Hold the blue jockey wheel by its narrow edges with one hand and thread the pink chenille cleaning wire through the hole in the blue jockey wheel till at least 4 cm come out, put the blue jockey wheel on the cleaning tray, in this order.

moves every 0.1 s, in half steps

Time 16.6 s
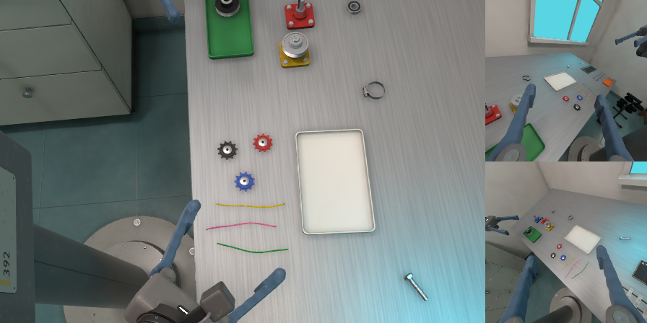C571 R489649277537564567578518440124e470652163 L472677394563531429429487431124e354680416

R500500500500500500495
R500510502498502500500 L501504494502500502500
R499526508494502503483 L504512483504498503490
R496556517489506506500 L511526462509498507500
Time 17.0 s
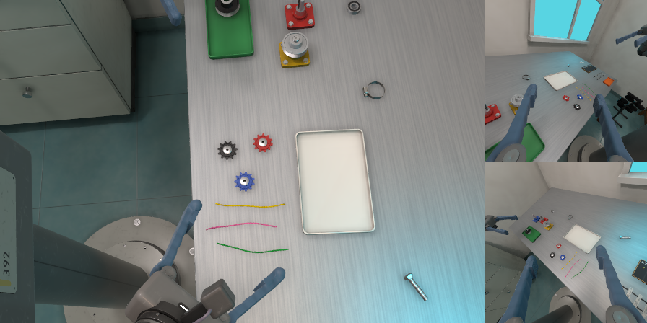C571 R489651278537565566577517439115e470652163 L472678393563533430429487430114e354680416

R496592527481508509471 L518542437512496511487
R493620535475512509500 L523558416516494514500
R489638540471514512487 L527568401521492517492
R488644542469516512500 L528572393523492519500
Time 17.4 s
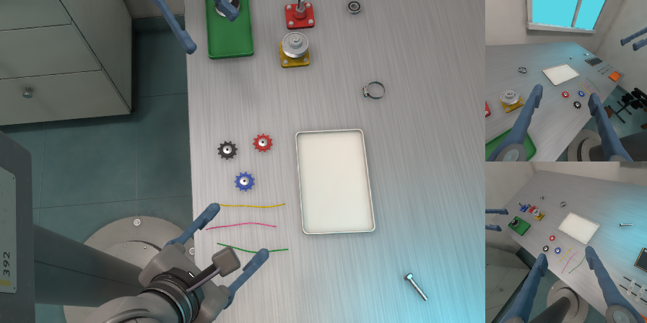C571 R487670283537575554572513432081e475654171 L476687380562544435432488427098e354679416

R488648542469516512487 L528572391523492519492
R488648544469514512500e545514593 L527572389523492519500e548472528
R488648544469514512489e545494595 L527574389523492519491e566476527
R489642542471518512500e545474595 L527574389525492519500e586492521
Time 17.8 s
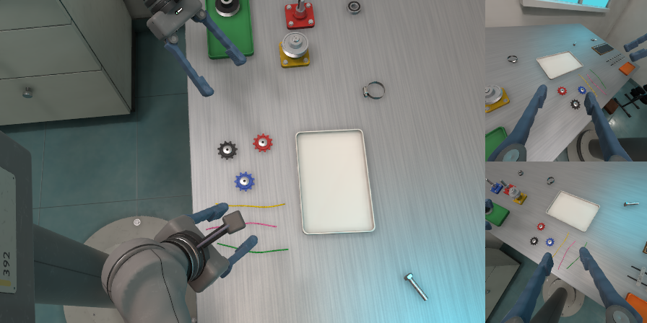C571 R486690290535584540566507426057e482657185 L480698365559557443436489424081e361675420

R491634538473522510493e544462599 L528574391525492519492e602518504
R492616531481530509500e537466596 L528574391525492519500e615548484
R493598525489538506494e529478593 L528574391523490519492e624570465
R497582521494546503500e520490586 L529572389525490519500e634580448
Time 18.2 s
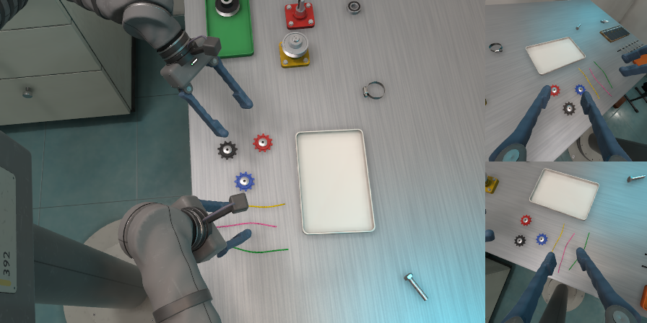C571 R484712296536590523552501414044e488652201 L485711345554571455441493420065e378681419

R496574519498550500494e516490587 L529570389525492519493
R496570519498552500500e514486589 L530568393525492519500
R496566519500550500500e510484589 L529564397522492517497e636544431
R498556516500544500500e506490576 L522554412518494516500e623510453
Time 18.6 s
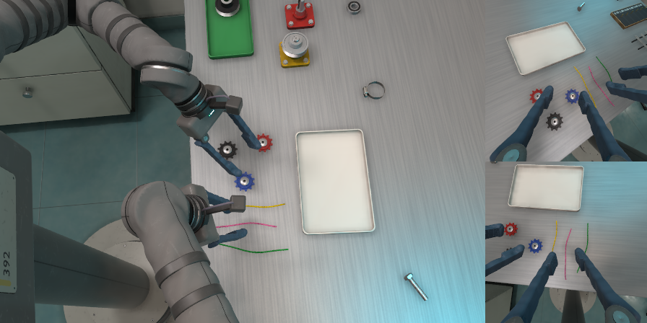C571 R484722298540591512529500404038e491650215 L489721331548580465445497417055e399692409

R498542512500534500500e502498558 L515540433513496510500e604478478
R499526508500522500500e501502536 L509526460509498507500e572468494
R499514504500512500497e500502518 L506514481e540476501
R498506502500504500497 L501506494502500502500
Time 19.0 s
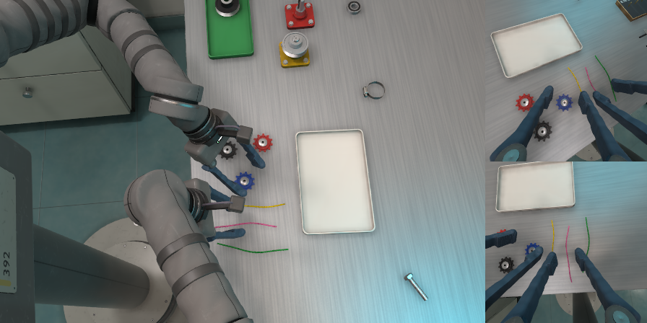C571 R484727300542591506514500401038e491650222 L491727322545585472446500416055e413689406

R498502500500502500497
hold
R500500500500500500497 L500500500
hold
hold
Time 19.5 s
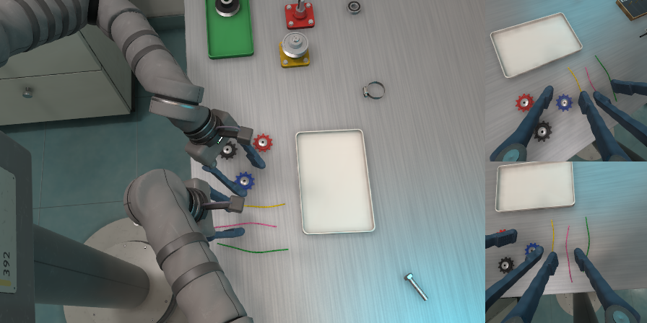C571 R484727300542591506514500401035e491650223 L491727322545585472446500416055e414688406

R500512498500500500490 L500512500
R500526498500500500479e498504502 L498524500e492502501
R500540498e499506506 L496540501e490502503
R500546500e499504510 L496546501e491500505
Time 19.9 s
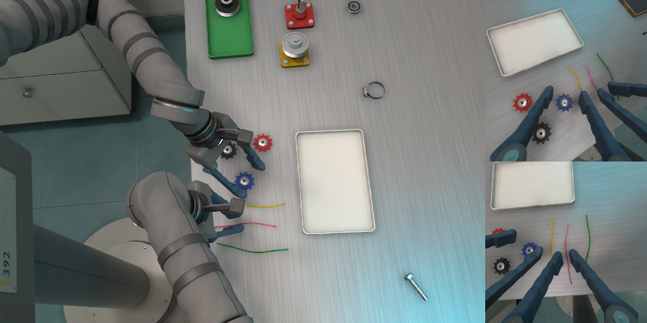C571 R484731300542591506514500401014e491650223 L491730322545585472446500416055e413689406

R500542500e499506508 L498544500500502500500e491500505
R500536502e499506508 L500536500e494498503
R500526500e499504504 L500526500e496498503
R500518500e499504504 L500518500e498498502
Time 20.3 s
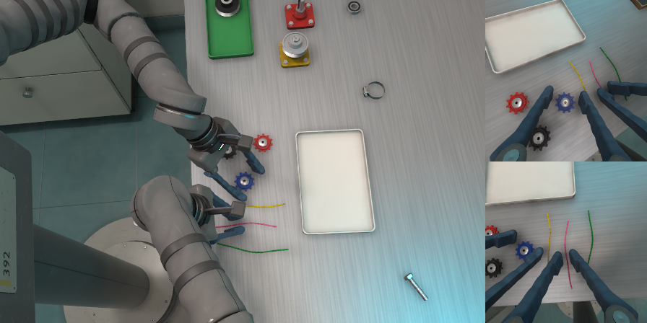C571 R484737300542591506514500401014e491651225 L491736322545585471446500416055e412688407

R500512500e500502500
hold
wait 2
R500506500500500500493 L500504500500500500490
R500506500500500500493 L500504500500500500490
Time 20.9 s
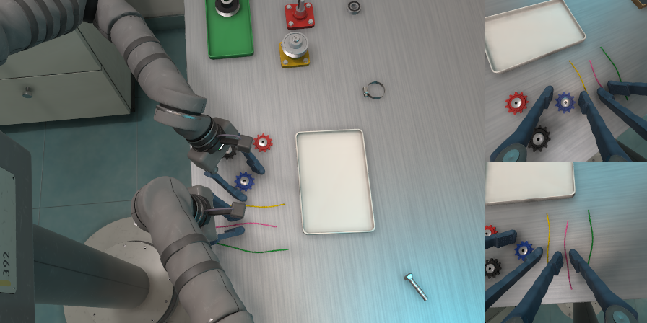C571 R484737300542590506514500401014e491651225 L491736322545585471445500416054e412688407

R500506500500500500493 L500504500500500500490
hold
R500504502500500500492 L500504502500500500492
hold
